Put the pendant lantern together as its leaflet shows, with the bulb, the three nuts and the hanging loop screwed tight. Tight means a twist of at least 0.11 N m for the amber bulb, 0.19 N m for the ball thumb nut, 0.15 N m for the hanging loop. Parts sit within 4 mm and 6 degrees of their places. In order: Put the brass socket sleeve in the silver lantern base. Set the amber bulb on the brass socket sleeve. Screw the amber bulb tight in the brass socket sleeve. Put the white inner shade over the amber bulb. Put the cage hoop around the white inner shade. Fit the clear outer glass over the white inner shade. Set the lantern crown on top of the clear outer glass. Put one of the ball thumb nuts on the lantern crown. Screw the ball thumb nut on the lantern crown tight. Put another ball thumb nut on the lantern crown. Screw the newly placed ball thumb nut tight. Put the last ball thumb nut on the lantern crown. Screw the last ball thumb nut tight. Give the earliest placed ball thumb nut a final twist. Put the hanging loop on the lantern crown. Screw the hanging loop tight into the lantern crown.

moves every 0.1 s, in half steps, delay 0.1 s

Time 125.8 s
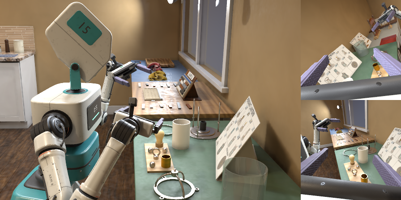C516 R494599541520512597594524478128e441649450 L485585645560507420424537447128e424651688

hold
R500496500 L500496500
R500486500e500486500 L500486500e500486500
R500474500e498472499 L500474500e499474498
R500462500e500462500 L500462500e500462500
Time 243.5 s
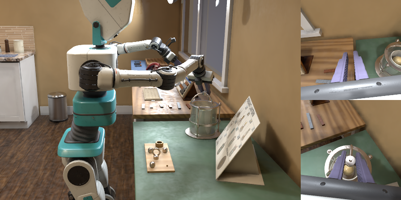C516 R575614688531575558587501451027e514572585 L555594739575565513516501401016e436565759

hold
R500502500500500500515
hold
hold
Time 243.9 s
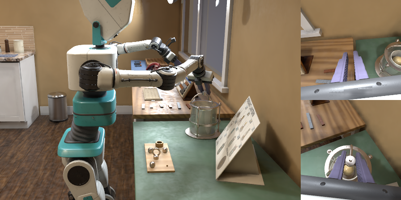C516 R575615688532575558587501452027e515573585 L555594739575565513516501401016e436565759

hold
hold
hold
R500482500 L496508484500502500530
R500462496 L492516465502504502500e502496498
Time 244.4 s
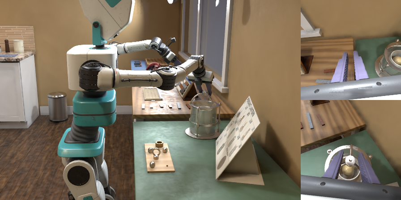C516 R575615688531575558587501451042e515573585 L555594739575565513516501401016e436565759

R500444482502504500500 L485526441506508503500e512494497
R500438462502510500500 L481534422508510503500e516496498
R500454430502516498500 L478540412508512503500
R499478405502522498500 L475544408507512505500
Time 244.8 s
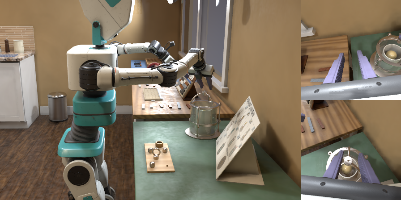C516 R575604684534574558586501448042e516567580 L552600726575565511511505401046e439565759

R500490395502524500500 L477544406507512507500
R500490393502526500500 L477544406509512505500
R500490393502526498500 L475544406509512505500
R498490394502524498500 L475544406509512509500
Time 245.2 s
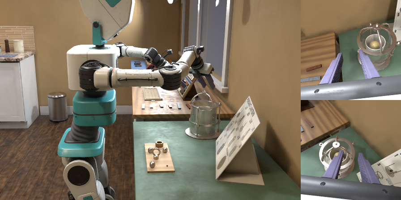C516 R575599661545572552575501433042e518566557 L547609706573567509501511401046e448565757

R498492394502524498500 L477544406507514511500e583496466
R499492391502526498500 L475546406508514513500
R499490391500526498500e475490422 L473546408508512515500
R499490391500526498500 L473546406508512517500
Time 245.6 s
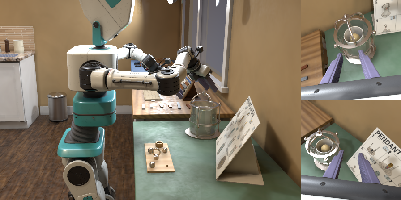C516 R574597638557570544560501420042e515567538 L541619685569572506490518402046e466565750

R499490391500526498500 L473546406506514519500
R498490392502526498500 L471548407507514523500
R498490394502526498500 L471546407507514525500
R498490392500526498500 L471546407505514528500e565508420
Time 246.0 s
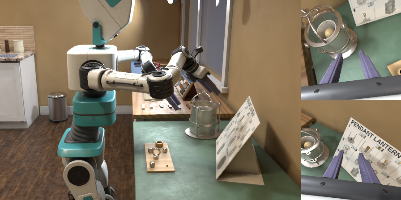C516 R574594613566568532543501410042e507566522 L535630664558581504478521405046e486568735

R498490392500526498500 L469546407505516530500e557508417
R498488392500526498500 L467546407504516532500e548514414
R498490392500526498500 L467546407502516532500
R496488394500524496500 L469544407502516532500
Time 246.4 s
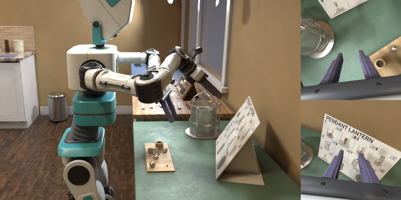C516 R573592589572566519525501403042e497565508 L528640643538592503463519409046e499570716

R496490400500524498500 L469544407502516534500
R498492410500522498500 L467544407500516534500
R498494432498516498500e467496476 L470542413497516530500
R497496456498510498500e478490486 L473538425497514527500
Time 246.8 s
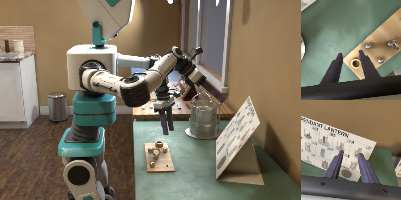C516 R572590567576564506507501400042e486566499 L521650622513599502448509415046e505577696

R498496480500506500500e489498491 L483536454498508516500
Re500500500 L494532481
L500520496
L502506500500500500500
